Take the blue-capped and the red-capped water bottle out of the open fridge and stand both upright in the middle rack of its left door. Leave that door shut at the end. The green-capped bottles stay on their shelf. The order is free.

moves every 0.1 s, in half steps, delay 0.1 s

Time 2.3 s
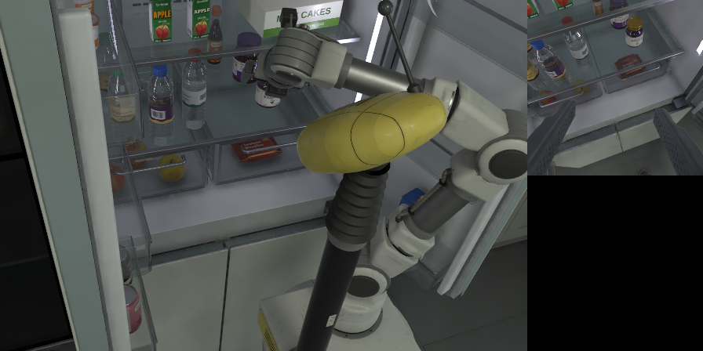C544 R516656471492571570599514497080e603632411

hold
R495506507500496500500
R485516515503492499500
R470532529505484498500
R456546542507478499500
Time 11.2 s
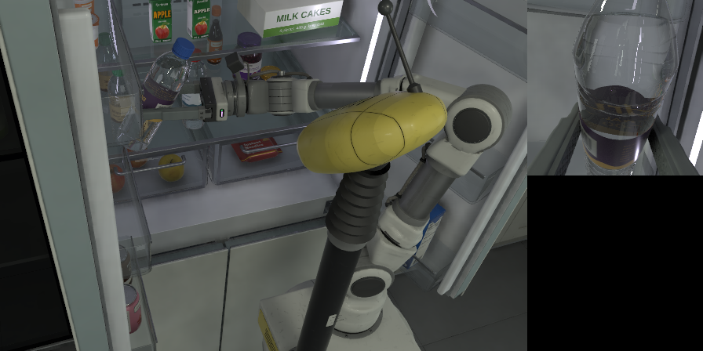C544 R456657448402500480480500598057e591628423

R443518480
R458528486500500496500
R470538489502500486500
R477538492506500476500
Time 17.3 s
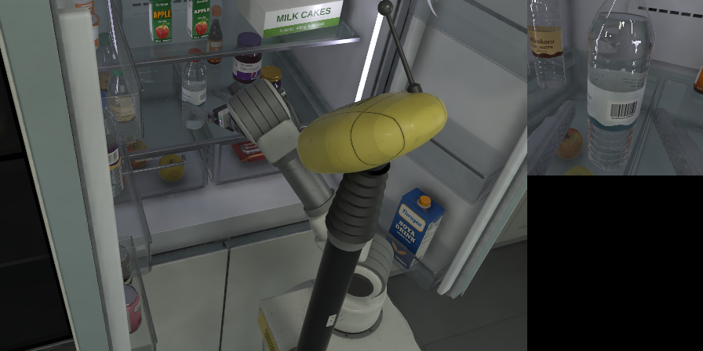C544 R477727551435525572574500567080e511652444

R470506535
R476504527
R481502520
R489500511
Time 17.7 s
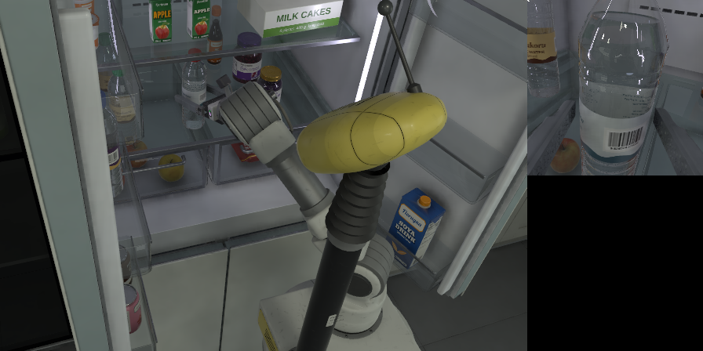C544 R472728558435525572574500567080e508656447

R496500505
hold
R500500500499500502460
R500500500499500502460
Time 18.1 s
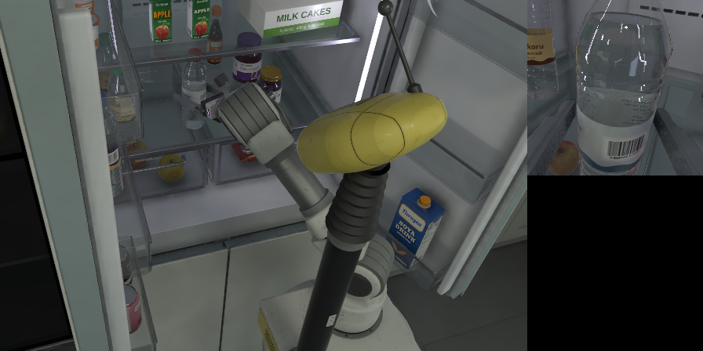C544 R471728558435525572574500567077e508656448

R500500500500500500460
R500500500500500500460
R500500500500500500490
R500500500500500500490
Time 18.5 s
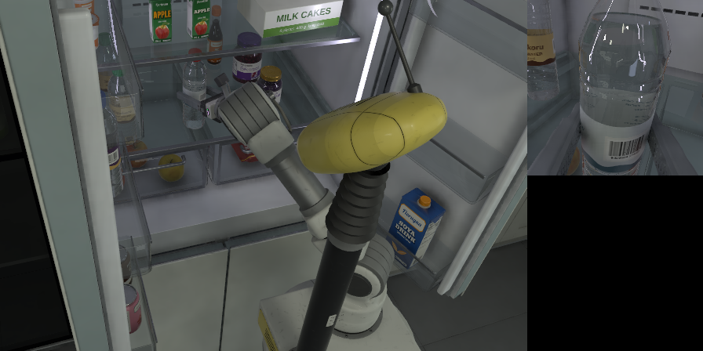C544 R472728558435525572574500567055e508656448

R500498500500500500490
R503494499500500500490
R503488497
R504484495
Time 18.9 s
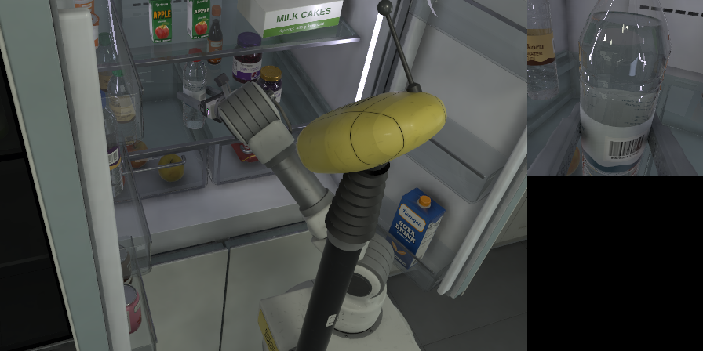C544 R472727558435525572574500567055e509655447

R504484495
R503488497
hold
R500496500
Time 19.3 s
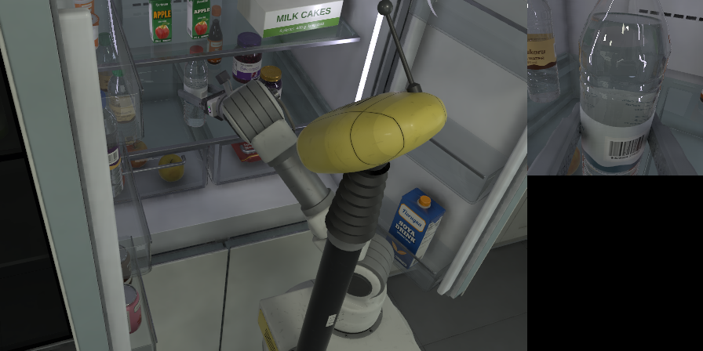C544 R472725557435525572574500567055e510654446

hold
R501498498
R510496487
R523496473
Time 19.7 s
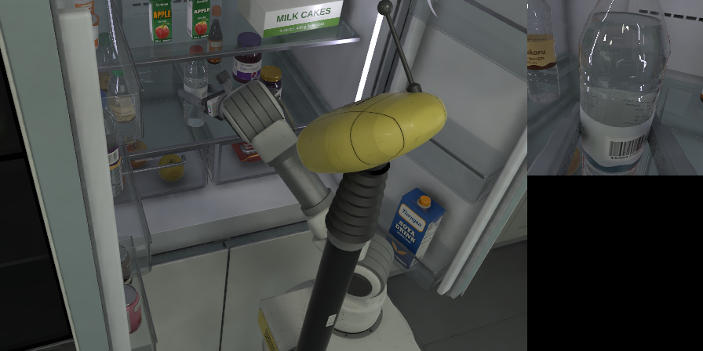C544 R473725557435525572574500567055e510653446

R540496456
R553496442
R565494430
R570494421
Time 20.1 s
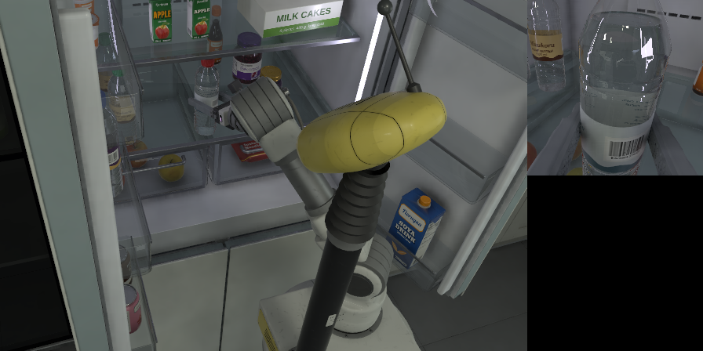C544 R484725545436525572575500567055e515647441

R568492418500498500500
R558486414500494500500
R531468413500482500500
R503448412502472501500
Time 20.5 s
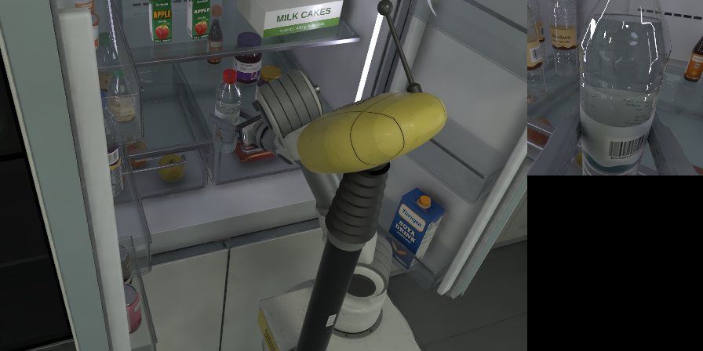C544 R495721527432525569571500571055e528637433

R480434415503466503500
R469428415501462503500
R464426415503460503500
R469426415504462506500
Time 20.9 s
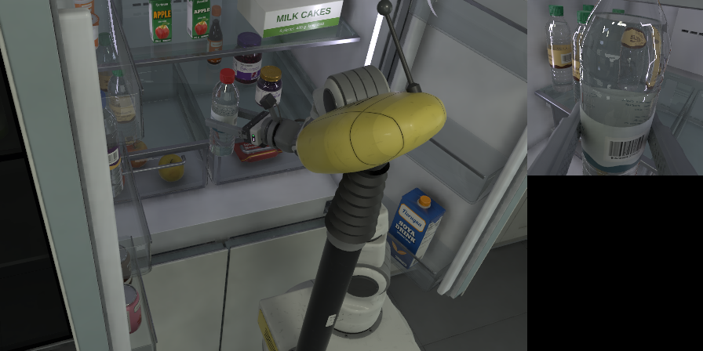C544 R490707509416523549551500586055e556627425

R469428411503462508500
R470426407502462510500
R475428405504462510500e621514493
R478432404503464512500e601518497
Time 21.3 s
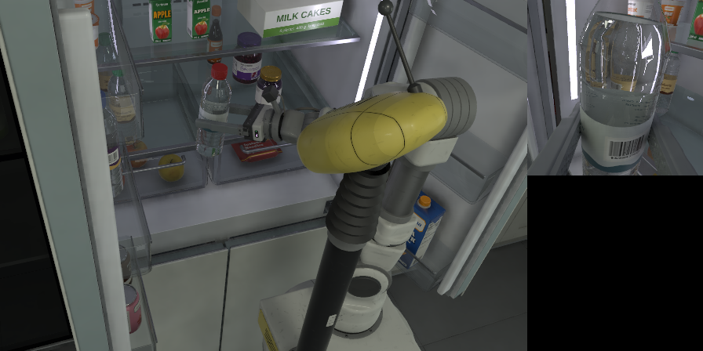C544 R484693490405517526526500596055e584627422

R479432402503464514500e586520497
R481432401502466516500e572522500
R484432400502466516500e560522502
R488432401502466516500e550520504
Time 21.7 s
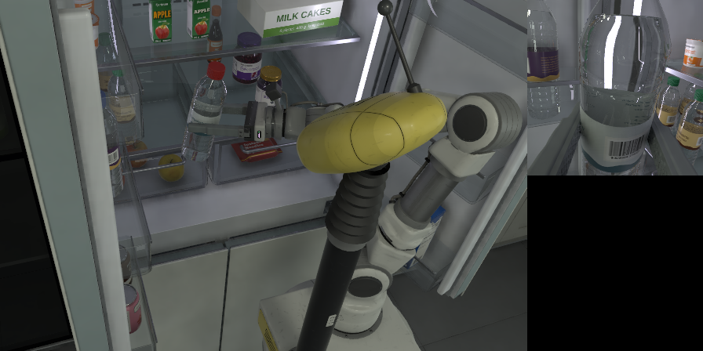C544 R480679470400506502502501600055e600631422

R490432400500466515500e543518507
R493432399499466517500e537518509
R497434401497468516500e530518511
R498434403496468516500e524514515
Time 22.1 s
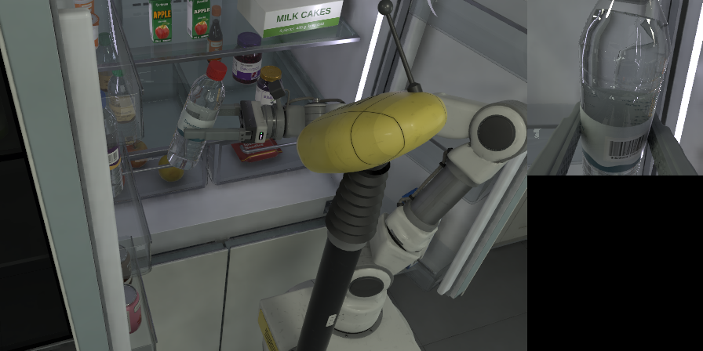C544 R478665449403494478478500597055e608635423

R498440412496470516500e514510517
R500448424496474514500e508506517
R500460444496482509500
R501472461498488506500
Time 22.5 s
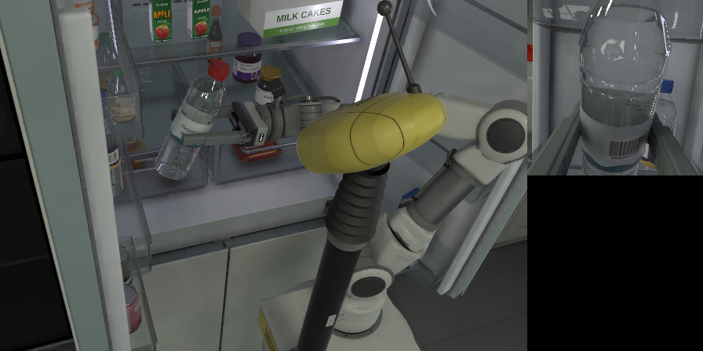C544 R478655432409485461460500592055e611637426

R499486482498494504500
hold
R500498500
hold
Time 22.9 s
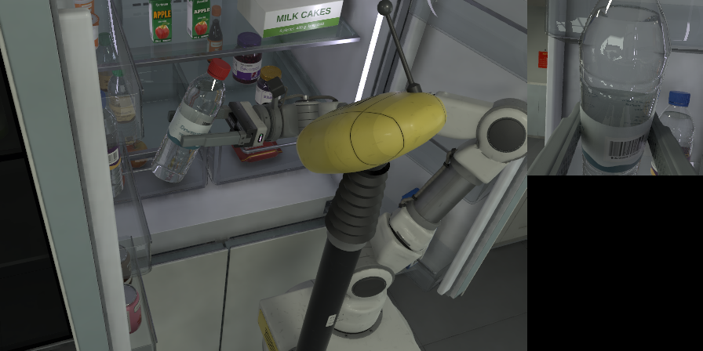C544 R478653430411483458458500591055e610637427

R498498499
R484500496499500502500
R468504489498500504500
R449506483498500506500
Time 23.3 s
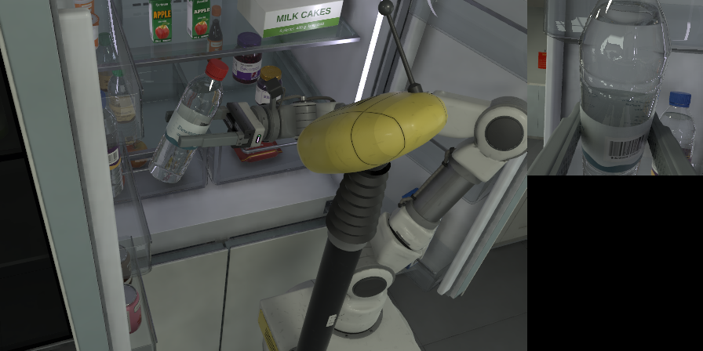C544 R475654429411482458458500591055e606635427

R438508478498500506500
R431508477498500506500
R433510478498500506500
R443520480499500502500
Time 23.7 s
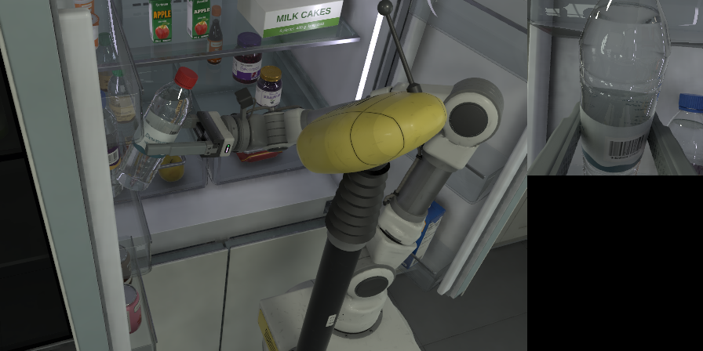C544 R461656424412478459457500591055e588628426

R455528483502500496500
R471536487505500487500
R479538489509500478500e498500504
R479534489514500471500
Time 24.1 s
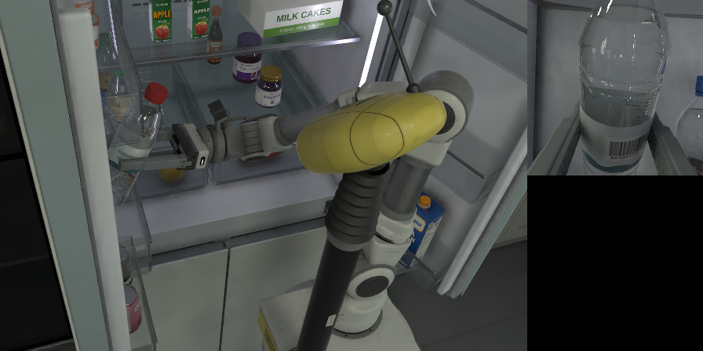C544 R453663421410487458457500590055e580626425

R475528487516500468500
R473532486517500466500
R478538491516500468500
R483544493512502472500
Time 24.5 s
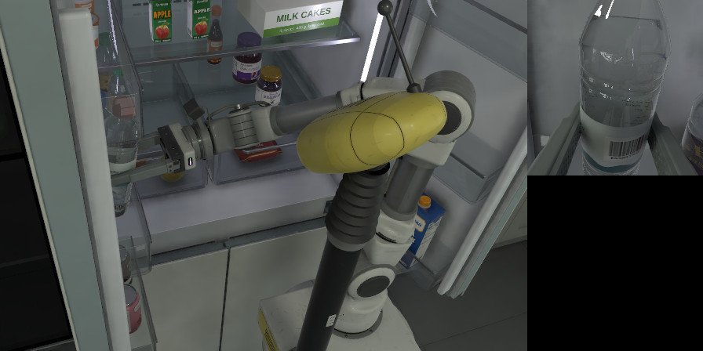C544 R448671418411515457457500590055e580626424

R489546495509502480500
R494542498505500489500
R498538499
R500530500
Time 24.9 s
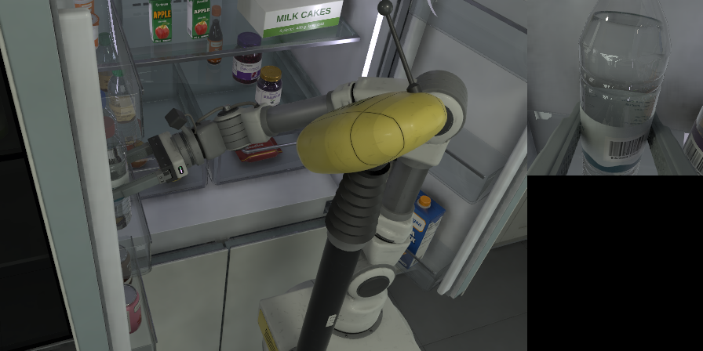C544 R446680418412525459458500591055e575626423

R500520500
R502510501
hold
hold
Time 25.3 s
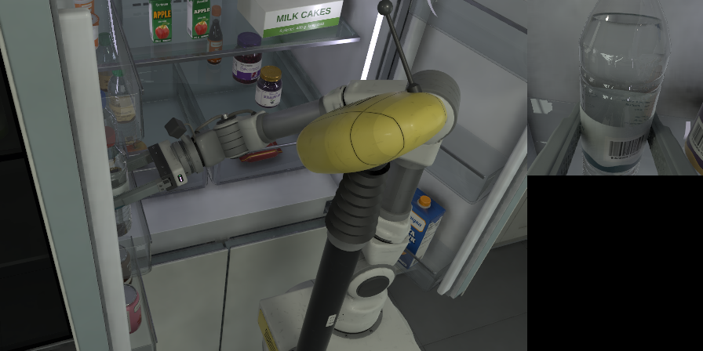C544 R446683418412525459458500591055e574626422

R500500500501500498500
hold
hold
R500500500500500500525
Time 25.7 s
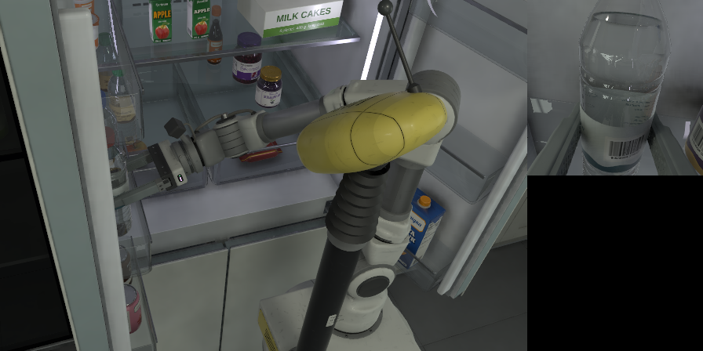C544 R446683418412525459458500591055e574626422

hold
hold
R501502498
hold
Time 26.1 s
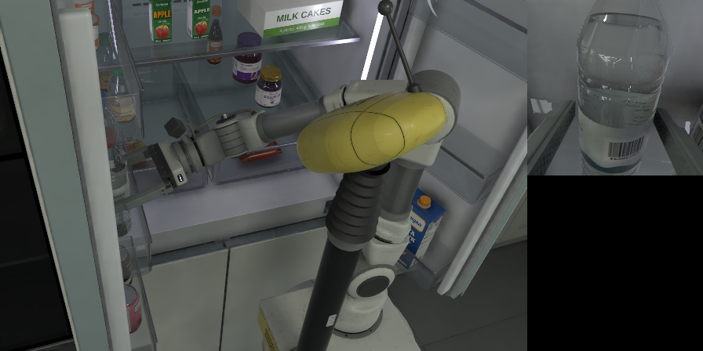C544 R446683418412525459458500591080e574626422

hold
hold
R516498509
R534496517
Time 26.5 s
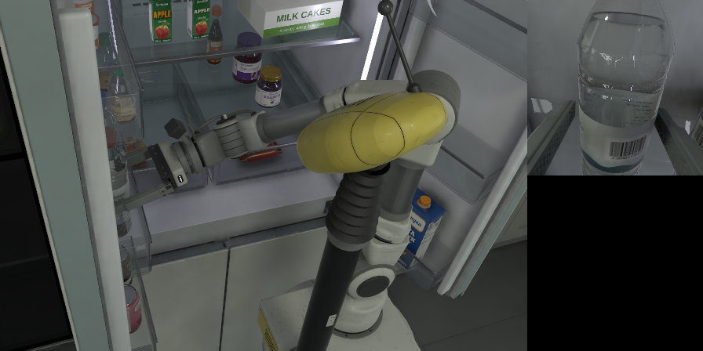C544 R447683418412525459458500591080e575626423

R560492528e565510521
R575492528501498498469e584516523
R568490499505492489500
R550490460510488481460
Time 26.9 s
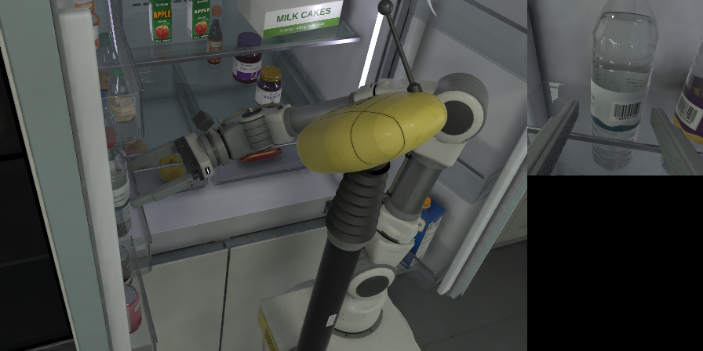C544 R461681422414528457456500590058e590629426

R527492427515484474460
R509496417517482470460
R485508424515486474470
R464522441511492479500
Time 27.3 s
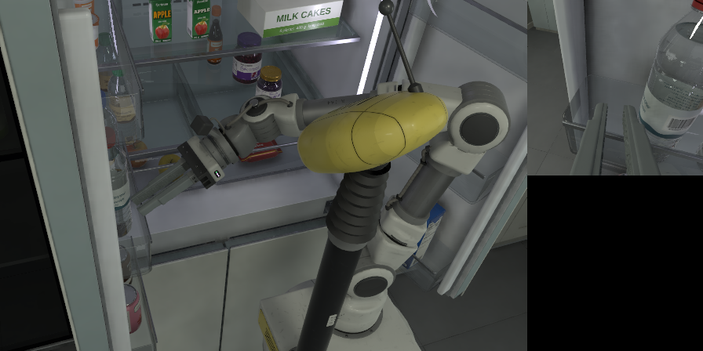C544 R463681406426548453446499584001e592629422

R464536463507496488500
R472544479504498495500
R486542492
R494534499
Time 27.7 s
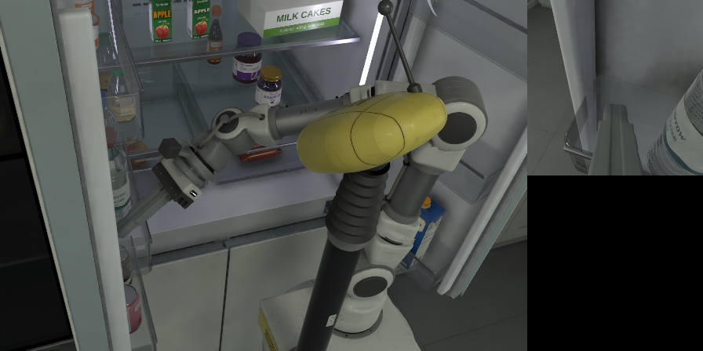C544 R457689401430554454444500583000e582626421

R500520500
hold
hold
R513502510
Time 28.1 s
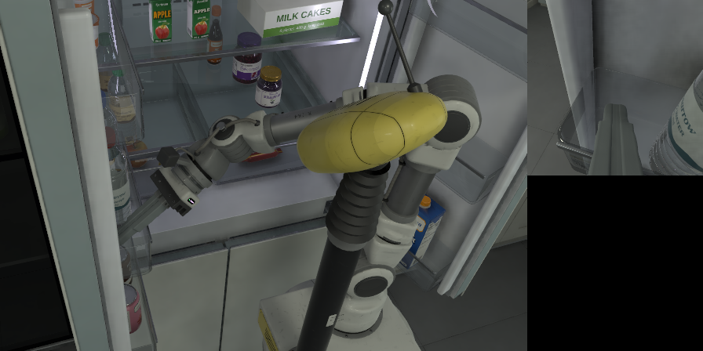C544 R457691401430554454444500583000e581626421

R527502523501502498500
R547502542501506498500
R558502553500506500500e561514509
R563502562500506500500
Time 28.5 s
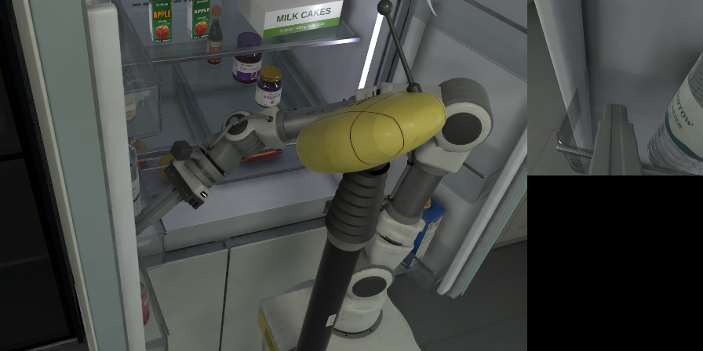C544 R465691408429555456447500585000e589628422

R563502566501506498500
R559502571501508498500
R553502575501508498500
R548502581500508500500
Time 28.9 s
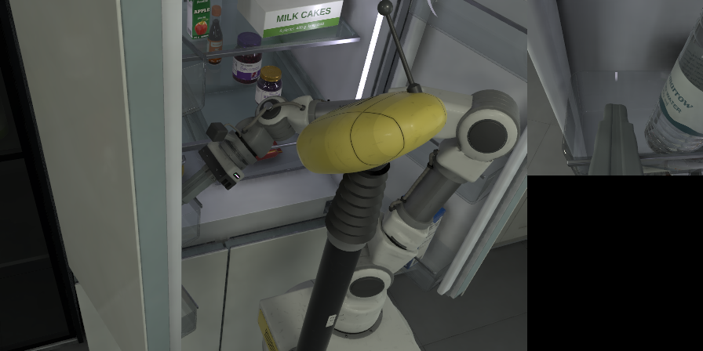C544 R477691423427556460451500587000e600631420

R541502583500508500500
R537502586501508498500e506502501
R533502586501508498500
R526500587501508498500
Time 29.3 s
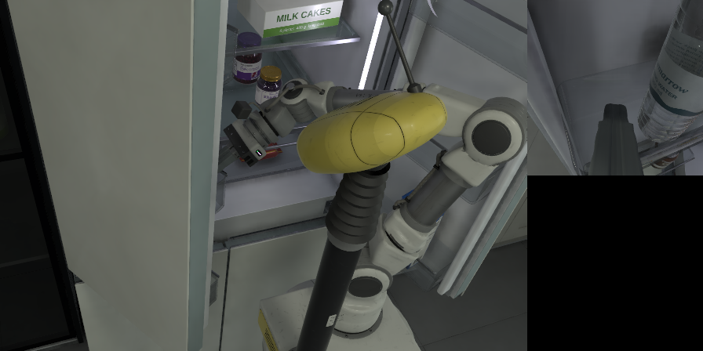C544 R485691441426556464456500590000e602632420

R521500587501508498500
R516500585501508498500
R512502579500508500500
R508502569500506500500
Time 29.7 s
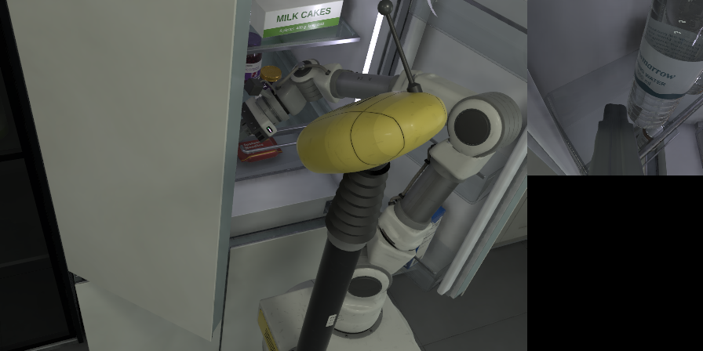C544 R489692459424557468461500592000e594629421

R503500560501504498500e460490513
R500498552501504498500
R498500545500504500500
R497500538500504500500
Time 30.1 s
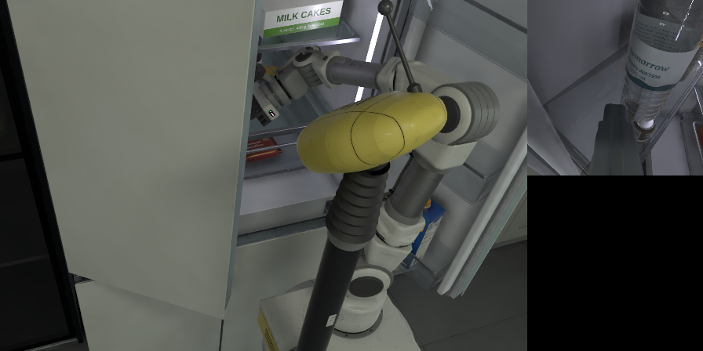C544 R490692470424558470464500593000e585627423

R497498532500504500500
R505478524
R515458515
R536448507502504501500
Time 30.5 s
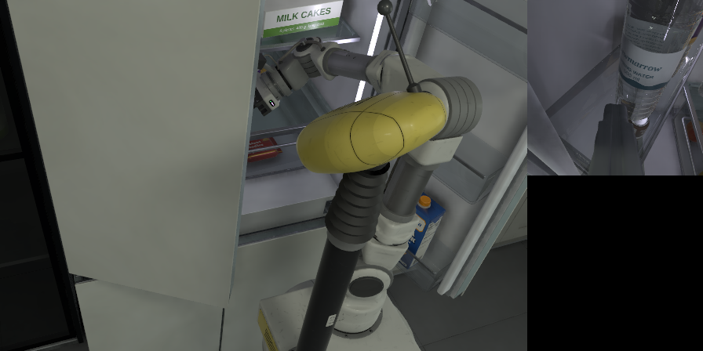C544 R491687476423558471465500594000e582627423

R561452500500508500500
R587466494500512500500
R600486486500516500500
R599498471500518500500
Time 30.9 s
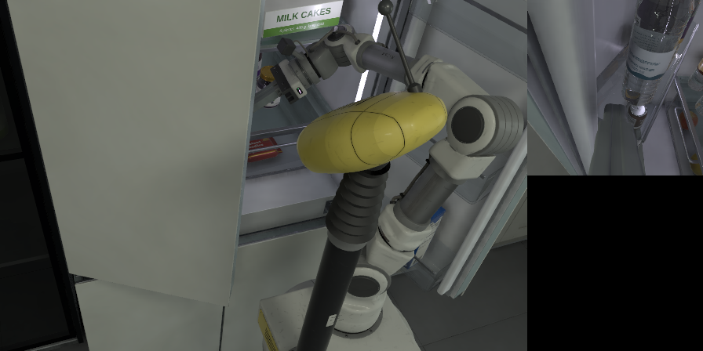C544 R507680475421557479474500597000e602632416

R589498453500518500500
R555500428500518500500e573554401
R520500406498516499500e557558398
R495500395499514497500e538556401
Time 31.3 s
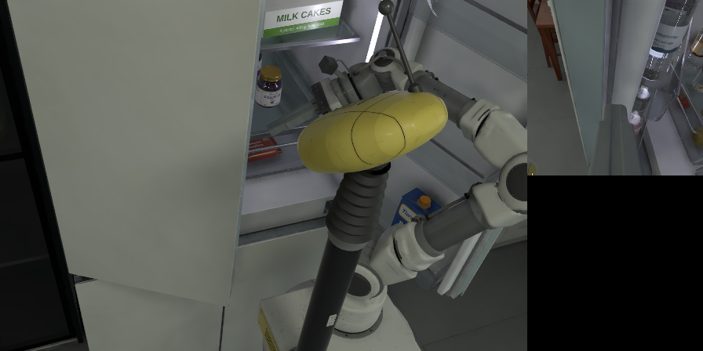C544 R520680460418557490487500599000e618643395

R482500394500514500500
R471502399500516500500
R461502412498518499500
R438502447498524499500
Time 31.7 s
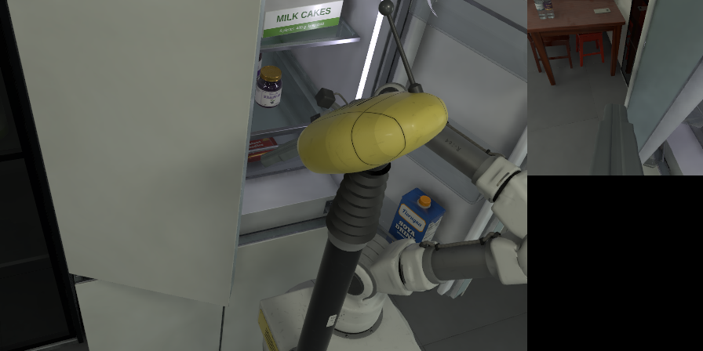C544 R514680439418558500500499600000e621655374

R419504485499528502500
R416504514499530502500
R425504529499528502500
R453500539499520502500
